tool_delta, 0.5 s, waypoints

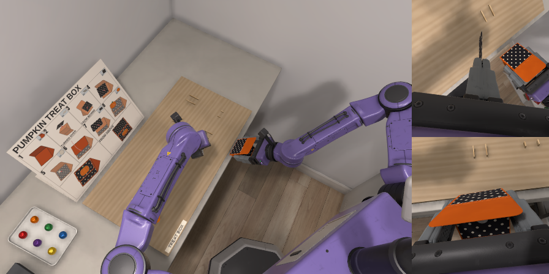R 220 1003 480, -65 67 37, 46 -5 89, 77. L 48 888 430, 25 90 35, 90 -35 26, 0. Base. Camera 1074, 7 88 46, 100 -8 0

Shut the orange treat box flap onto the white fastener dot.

R569385579502503504494 L497433419476500434500 B500500500
